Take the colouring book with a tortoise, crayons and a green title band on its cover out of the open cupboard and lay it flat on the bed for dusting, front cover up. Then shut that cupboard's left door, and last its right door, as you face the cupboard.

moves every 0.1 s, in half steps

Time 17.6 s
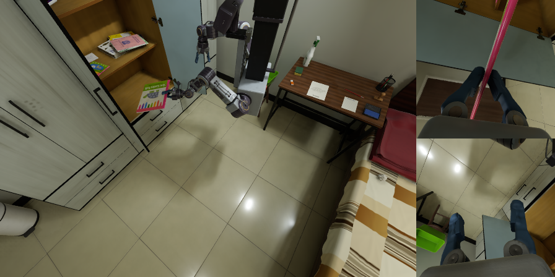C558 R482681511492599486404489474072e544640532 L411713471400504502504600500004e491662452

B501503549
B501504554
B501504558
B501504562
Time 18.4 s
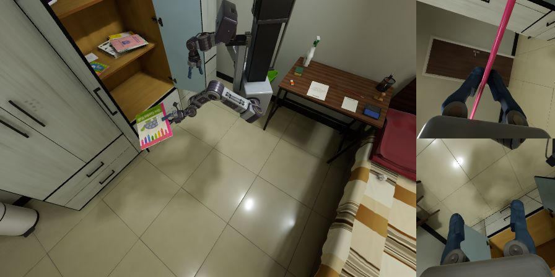C558 R472681477498599484419489442072e523640517 L420713415405504468503600501004e502662424

B502506579
B502506581
B502506583
B501506585
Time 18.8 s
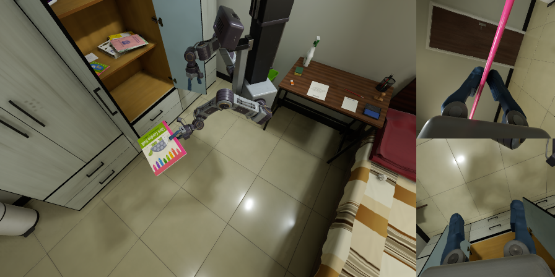C558 R472681453502599484435489425072e512640503 L436713380416504446503600502004e514662408

B501506586
B502506587
B502506587
B502506587
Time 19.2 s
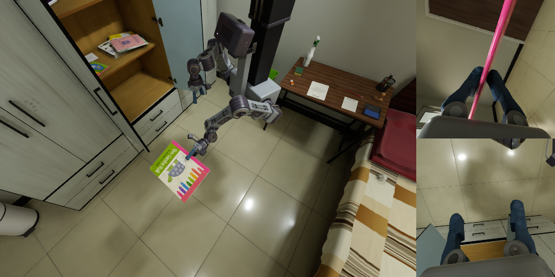C558 R480681424506599485460489409072e505640487 L467713344435504424502600503005e531662395

B501506587
B501506586
B502506585
B502506584
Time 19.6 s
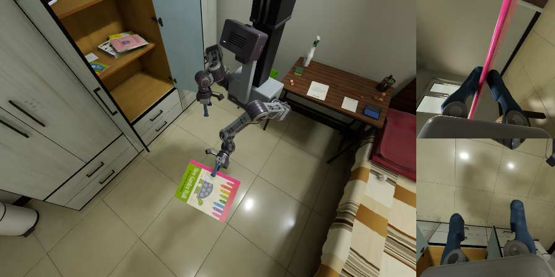C558 R493681405509599487481489402072e502640468 L497713323454504411501600503005e551662387

B502506582
B501505580
B501505577
B502505574
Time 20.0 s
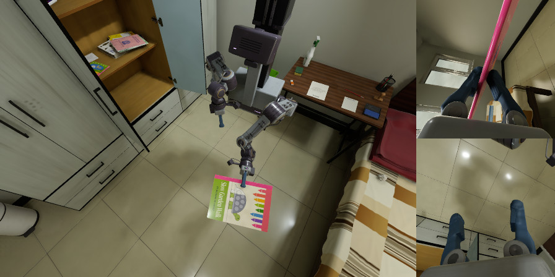C558 R512681386512599490507489401072e503640451 L538713308479504402500600504005e571662384

B502505571
B501505568
B501504564
B501504559
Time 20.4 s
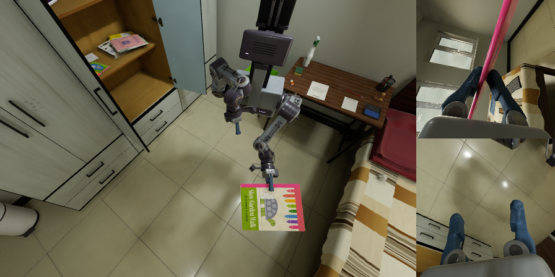C558 R527681376514599492525489404072e508640438 L566713305497504400500600504005e587662385

B501504555
B501504551
B501503546
B501502541
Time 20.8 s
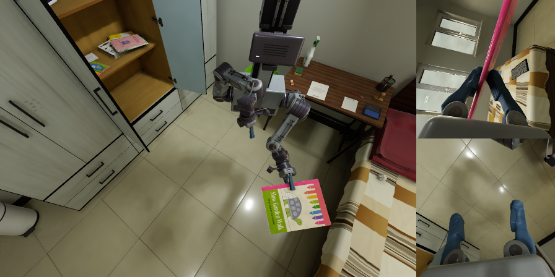C558 R543681370515599495541489409072e513640428 L594713306513504401499600504005e600662388

B501502535
B501502530
B501502525
B501501519
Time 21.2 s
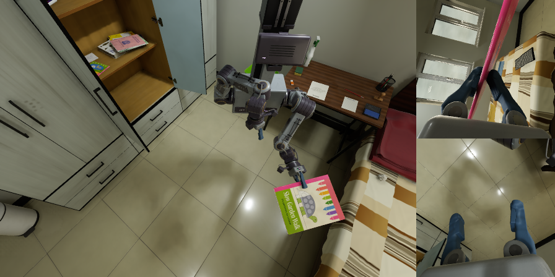C558 R551681367515599496548489413072e517640422 L607713308522504403499600503005e607662391

B500501513
B500501508
hold
hold
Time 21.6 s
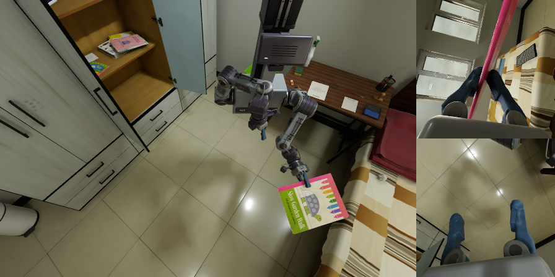C558 R553681367516599496550489414072e518640421 L611713309524504403499600503005e609663392

hold
hold
hold
hold
B502502500
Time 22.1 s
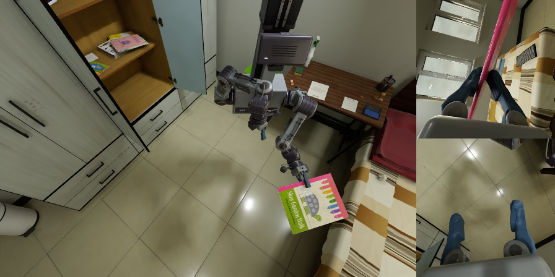C558 R553681367516599496550489414072e518640421 L610713309524504403499600503005e609663392

B508507500
B514513500
B521519500
B527524501
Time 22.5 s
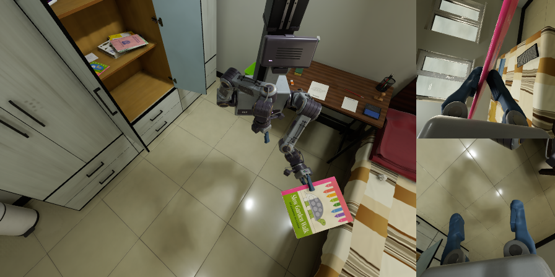C558 R558681361516599496550489414072e523640415 L615713303524504403499600504005e614663386

B533529501
B537534501
B542538500
B546541500
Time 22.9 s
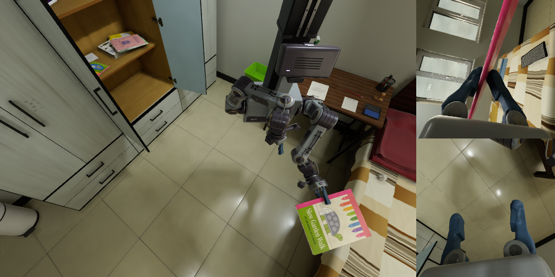C558 R569681348516599496550489414072e536640399 L626713290524504403499600503005e627663370

B549544501
B551546501
B552547501
B553548501
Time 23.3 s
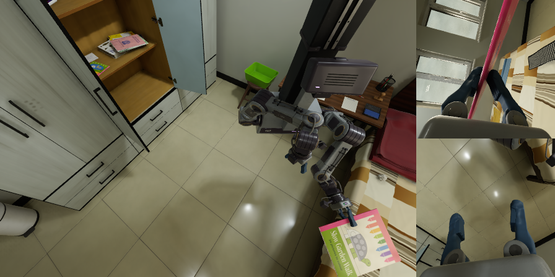C558 R590681323516599496550489414072e555640376 L648713265524504403499600503005e646663348

B553548501
B552547500
B550545500
B547543501
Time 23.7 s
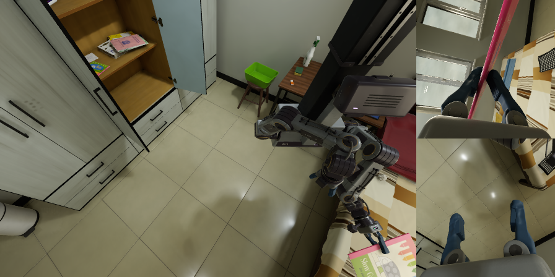C558 R607681302516599496550489414072e574640353 L665713244524504403499600503005e665663324

B544540501
B540536501
B535532500
B530527500
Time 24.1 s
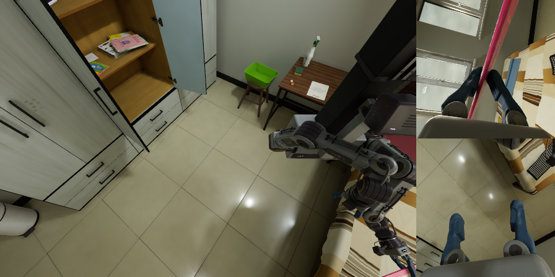C558 R625681281516599496551489415072e589640335 L683713223525504403499600503005e681663306

B524522500
B518516501
B512511500
hold
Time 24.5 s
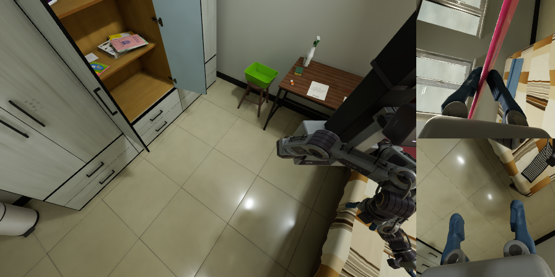C558 R632681273516599496551489415072e597640326 L690713215525504403499600503005e688663298

hold
hold
hold
hold
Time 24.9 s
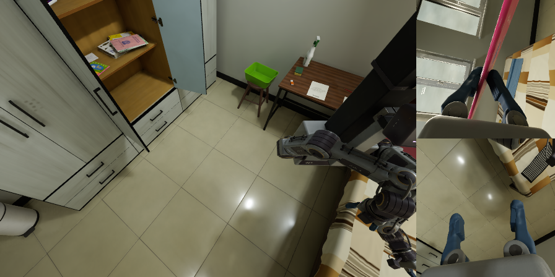C558 R632681273516599496551489415072e597640326 L690713215525504403499600503005e688663298

hold
hold
L515522506502496502500
L532548512506494501500
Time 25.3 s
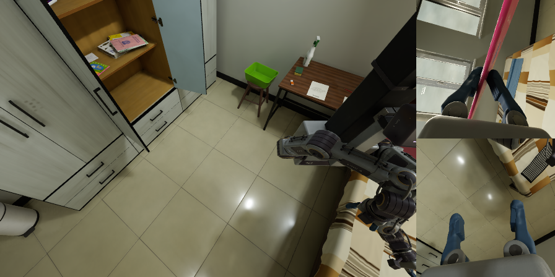C558 R632681272516599496551489415072e597640326 L690714215525504403499600504005e688663297

L553580520510490503500
L565600524513486504500
L574612525515484506500
L576616527515484506500
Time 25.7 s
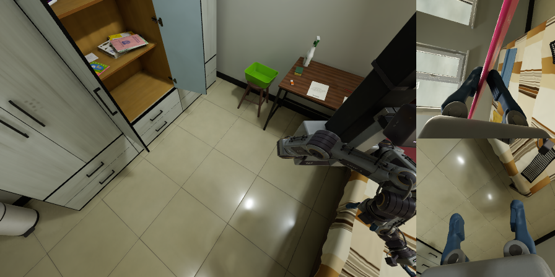C558 R632681272516599496551489415072e597640326 L700729219532512406496599511005e692670292

L576618529515484506500
L577616533517484506500
L577616535517482506500
L577614537517484506500e526570481
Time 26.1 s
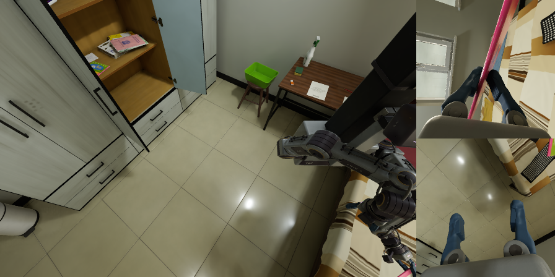C558 R632681272516599496551489415072e597640326 L713749224540522411490598519005e697682287

L575614539513486504500
L576612543508490503500
L576610547504492501500
L577608549
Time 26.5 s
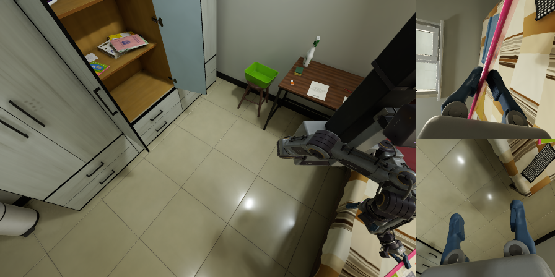C558 R632681272516599496551489415072e597640326 L724766230545527415487596524005e702695285

L575608551500496500500
L575606553
L573606555500496500500
L573604555500496498500
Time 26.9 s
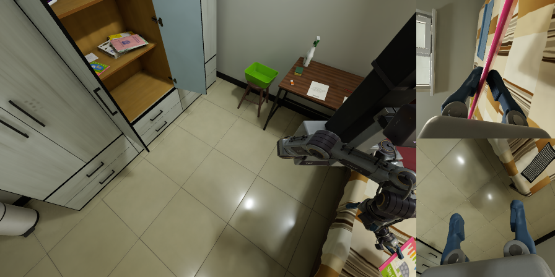C558 R632681272516599496551489415072e597640326 L739787239547528416486596524005e708712287

L571606556e521604536
L565608552502496500500
L548604545509498505500
L530600533515498508500
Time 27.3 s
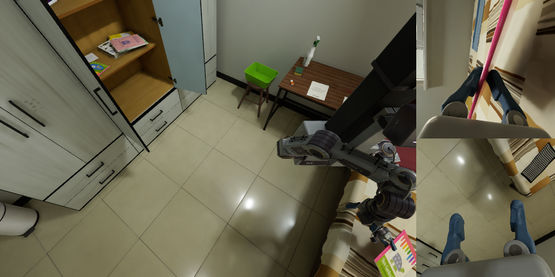C558 R632681272516599496551489415072e597640326 L749803247549528417486596524005e711729293

L515594520522500513500
L501590512524500515500
L495578509524500515500
L493564507522502511500
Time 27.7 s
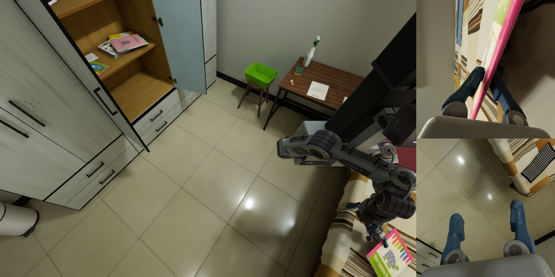C558 R632681272516599496551489415072e597640326 L752819251547540421480592534004e711737298

L495542505515502508500
hold
hold
L500502498502500502500
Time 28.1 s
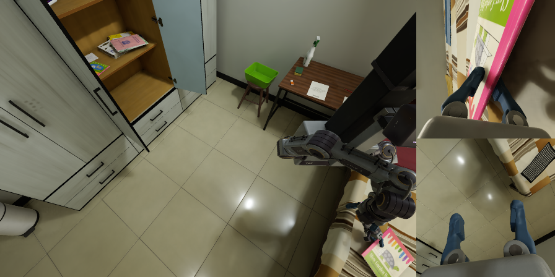C558 R632681272516599496551489415072e597640326 L751825251544548424476588541004e711739300

L500500498
hold
L500502498
L500508498
L500512500
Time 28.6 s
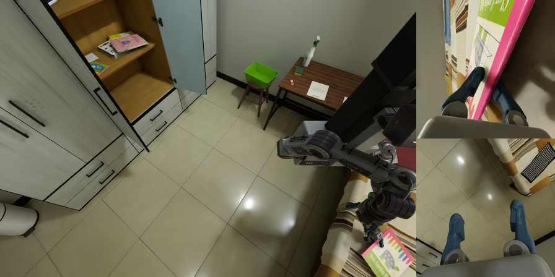C558 R632681272516599496551489415072e597640326 L751825251544548424476588541004e711740300

L500514500
L500514500
L500516500502500502500
L500516500
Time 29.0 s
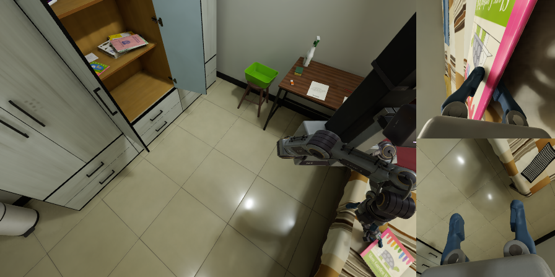C558 R632681272516599496551489415072e597640326 L751828251544548424476588541005e712743303

L500516500
L500516500
L500496500
hold
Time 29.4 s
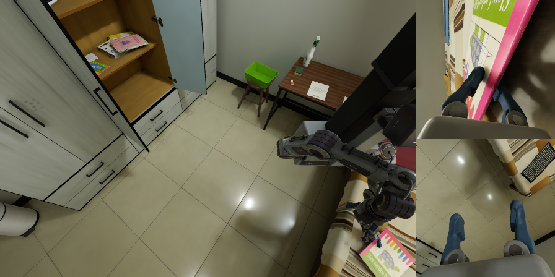C558 R632681272516599496551489415072e597640326 L751830251545547424476588540005e712745305

hold
hold
hold
hold
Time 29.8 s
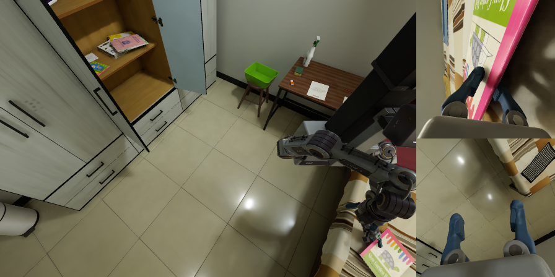C558 R632681272516599496551489415072e597640326 L751829251544548424476588542005e712743303

R485520494500498500460 L498502500506500503540
R468542488500498500460e448506486 L498500502515500508540
R447570478498496502460e422514475 L497500504526500515540
R432588474498496502460 L493500509535500520540
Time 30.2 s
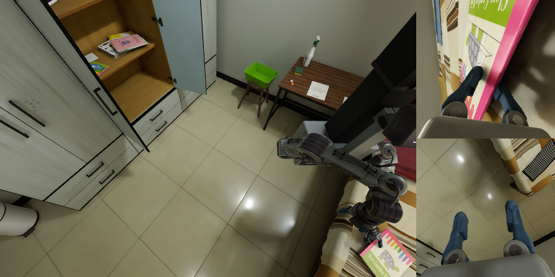C558 R626688270515599496552489415054e590641324 L751829252541557429471582549013e712739300

R424598471498494502460 L494496513537500520540
R422602469498494502460 L492494517537498520540
R422602473498494502460 L487494526532498518540
R423604479498494502500 L482494534526500517537
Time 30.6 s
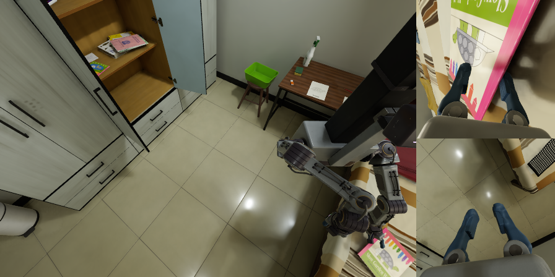C558 R613706265514599496555489417018e576646318 L749828255535573441463568563048e712730293

R422606487498494502500 L477492541520500512500
R423608495498494502500 L474488548
R424608503492498499500 L468476554e476464483
R425608511487504494500 L470458552500502500460
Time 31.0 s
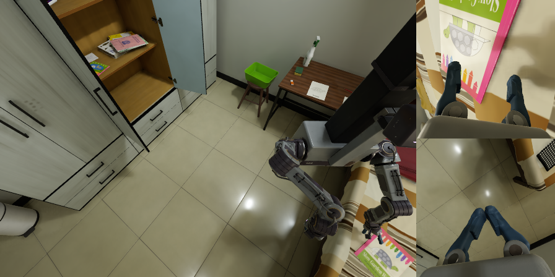C558 R601724264514599494557487419000e564654316 L744825263532578446460562567072e710723290

R426606517480510488500 L491430525502514502460
R430606523476514483500 L519406492508526503460
R433606528472516481500 L542386467511536507460e494420481
R436604536472518481500 L549378458513540506460
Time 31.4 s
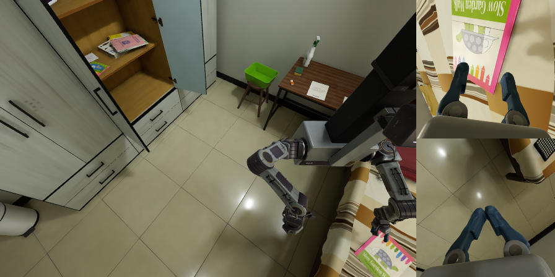C558 R588742268522595479549471418000e546665321 L747810262522581446469559575046e707711286

R437602542472518481500 L548372464513542508460
R437602546472518481500 L543372471513542508460
R437602548472516481500 L538376481509544509500
R438602550474516483500 L531386492503546510500
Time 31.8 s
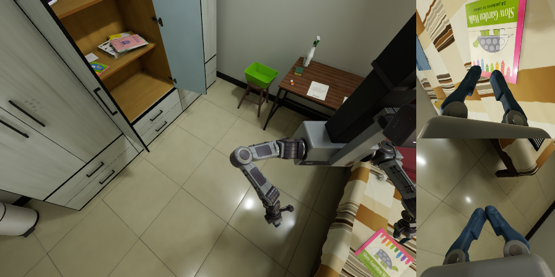C558 R579757274529589464538455419000e530684337 L753791258508585448484552584014e710700285

R438602550474516483500e470676653 L524404501495546509500
R442602549474516483500 L519420506487546508500
R445592545478516487500 L513430508481544508500e584466526
R452576538481514490500 L510432513479544509500e595456537
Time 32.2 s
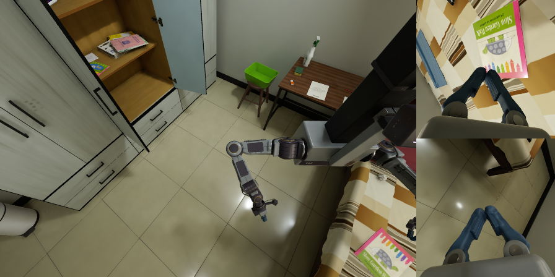C558 R568776283534578447525439425000e528712361 L757775259489582443505557582000e721693288

R467548524487510494500 L508432515477544509500e596448547
L508434519477544509500e591452553
L507434523479544507500e586458558
L505434526479546507500e580462563
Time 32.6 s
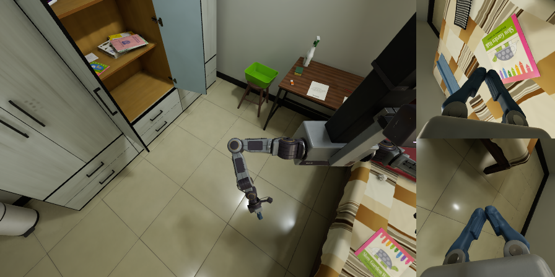C558 R565780285534575443521435427000e531718370 L758764263471574439522567571000e736685296

L503434528479546507500e577464569
L504434530477544509500e574468576
L504434530477544509500e571472582
L506434532479544509500e567478586
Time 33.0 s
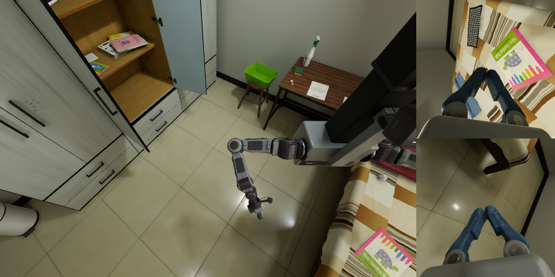C558 R565780285534575443521435427000e531718370 L759753267452564440535576554000e748679308

L506434532479544507500e561486585
L506438530481542506500e552494582
L503456522485530506500e537504558
L501478512492516503500e520504532
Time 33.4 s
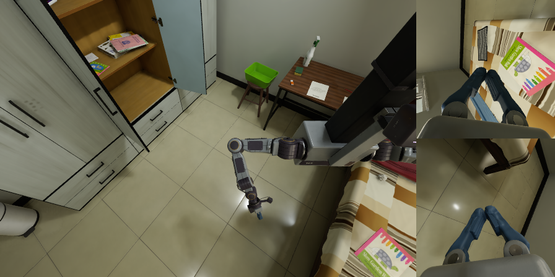C558 R565780285534575443521435427000e531718370 L760744272438557446542582537000e757677321

hold
hold
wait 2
B500499499
B502497495
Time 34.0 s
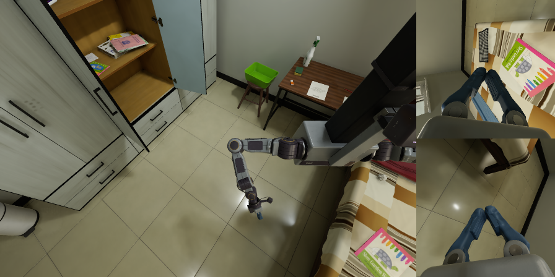C558 R565780285534575443521435427000e531718370 L759743272437556446543583537000e758677322

B505494490
B507490485
B509486480
B511482475
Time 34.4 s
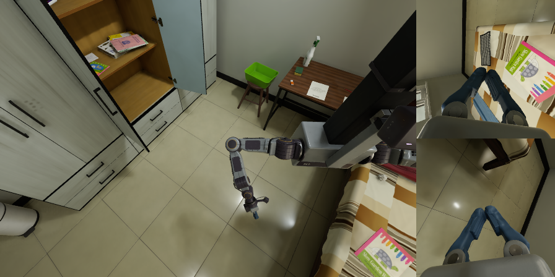C558 R558780286531575441517435426000e527718373 L752743265435556449544583535000e752677315

B513478469
R498500498 L498500498 B515475464
B517472460
B519469455
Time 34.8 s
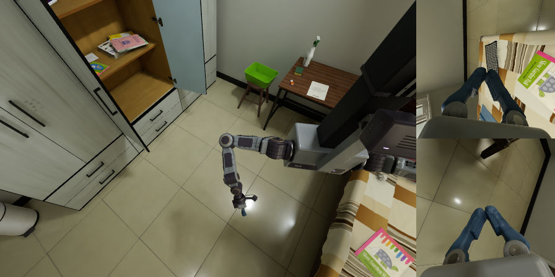C558 R539780290525575438510435425000e518718379 L730743249430556456547583530000e736677299

B521466451
B523463446
B524459442
B525456438
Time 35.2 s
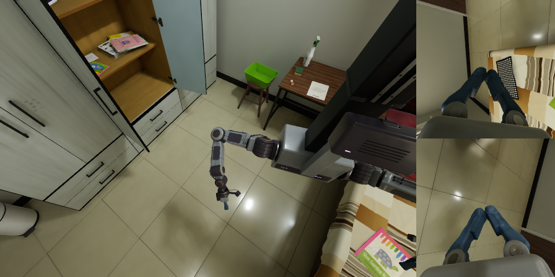C558 R513780299515575435498435424000e506718391 L695743229424556468552583522000e708677277

B526454435
B528452432
B529450428
B530447425
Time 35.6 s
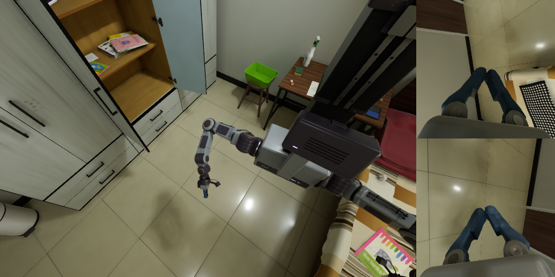C558 R482780318502575433482435426000e493718409 L646743212419556484555583511000e668677256

B531445423
B532443421
B533442418
B533441416
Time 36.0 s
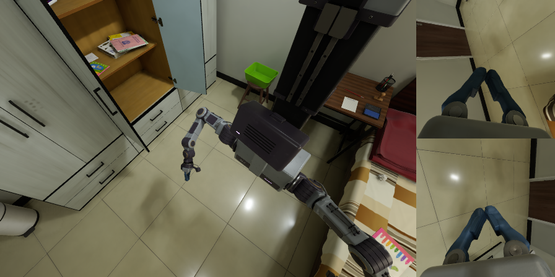C558 R454780342488575435468435431000e483718432 L593743205417556501556583500000e618677243

B534440415
B534439414
B534438413
B534437412
